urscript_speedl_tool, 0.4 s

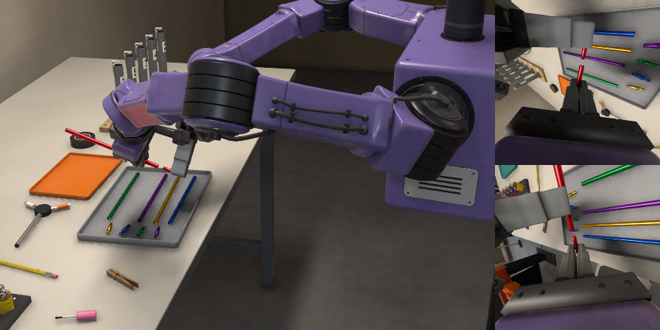R -144 610 1236, -27 79 -55, 1 57 82, 7. L -222 585 1243, -8 76 65, -38 58 -72, 7. Camera 712, -1 44 90, 100 2 0

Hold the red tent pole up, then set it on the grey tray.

speedl(in_tool([0.004, -0.002, 0.003, -0.01, 0.01, -0.01]), a=5) # right
rq_move(254) # right
speedl(in_tool([0.000, 0.000, 0.000, 0.00, 0.00, 0.00]), a=5) # left
rq_move(255) # left
